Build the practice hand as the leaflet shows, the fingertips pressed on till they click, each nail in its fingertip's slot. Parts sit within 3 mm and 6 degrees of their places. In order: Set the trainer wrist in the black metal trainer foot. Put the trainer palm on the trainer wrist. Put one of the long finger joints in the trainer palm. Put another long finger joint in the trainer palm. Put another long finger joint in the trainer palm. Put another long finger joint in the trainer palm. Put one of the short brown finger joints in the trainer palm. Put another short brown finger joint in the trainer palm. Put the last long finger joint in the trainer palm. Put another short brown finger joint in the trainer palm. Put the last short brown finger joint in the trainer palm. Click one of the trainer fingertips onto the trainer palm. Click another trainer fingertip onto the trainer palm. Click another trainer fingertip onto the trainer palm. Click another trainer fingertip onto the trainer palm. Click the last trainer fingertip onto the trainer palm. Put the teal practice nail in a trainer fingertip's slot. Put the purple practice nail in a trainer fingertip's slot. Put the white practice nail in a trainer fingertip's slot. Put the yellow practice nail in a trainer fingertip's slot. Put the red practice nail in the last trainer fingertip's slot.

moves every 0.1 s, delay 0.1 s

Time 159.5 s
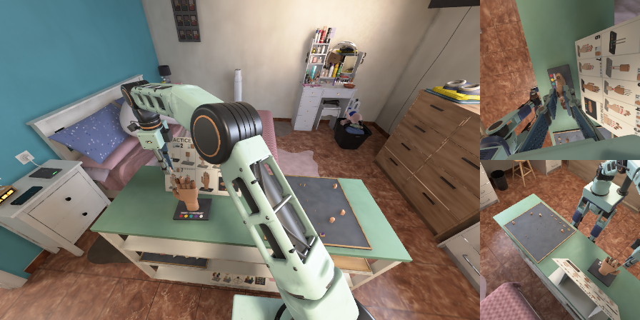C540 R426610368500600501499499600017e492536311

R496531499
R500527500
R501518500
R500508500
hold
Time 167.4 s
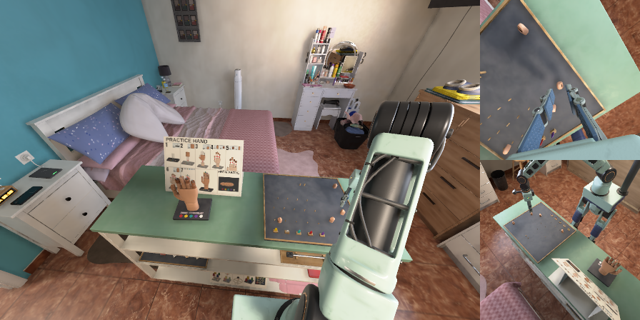C540 R622659363500600501588501452030e571536315

R500500500
hold
hold
R500506500
R500513501
R500520501
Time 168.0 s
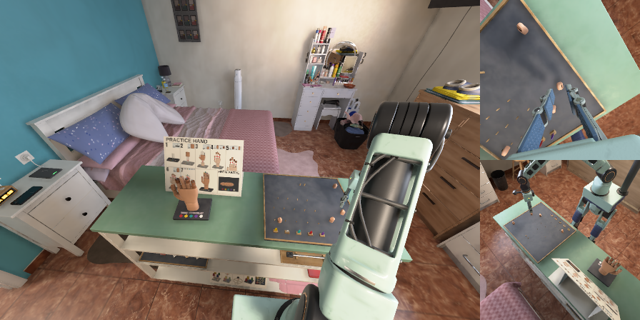C540 R622662363500600501588501452030e571538316

R501524500
R500523500
R500517500
R499510500
R500505500500501500470
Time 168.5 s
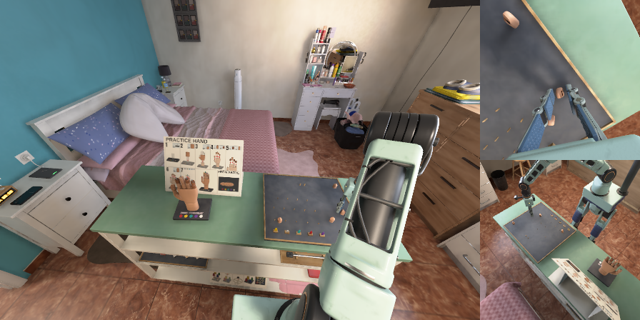C540 R622672363500600501588501452030e574543319

hold
hold
hold
hold
hold
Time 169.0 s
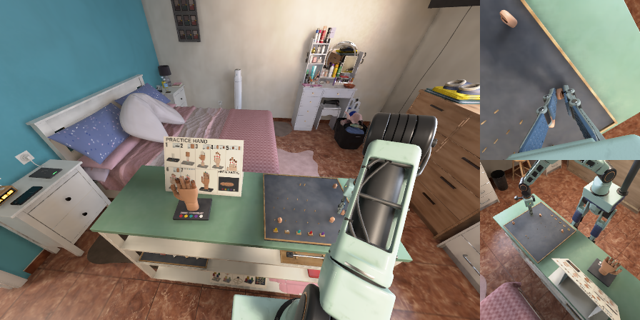C540 R622673363500600501587501452017e574544320

R500499500
R500493500
R500486500
R499478500
R497472500
R489471501499502500500
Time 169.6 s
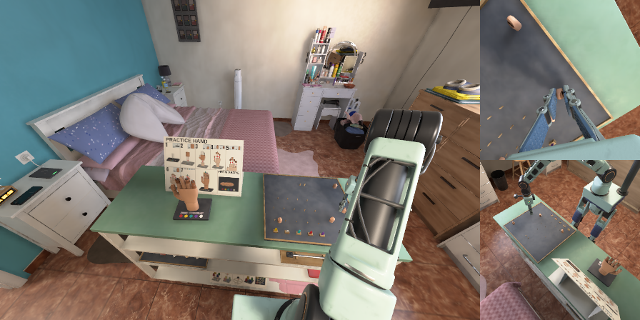C540 R622665363500600501587501452017e572538317

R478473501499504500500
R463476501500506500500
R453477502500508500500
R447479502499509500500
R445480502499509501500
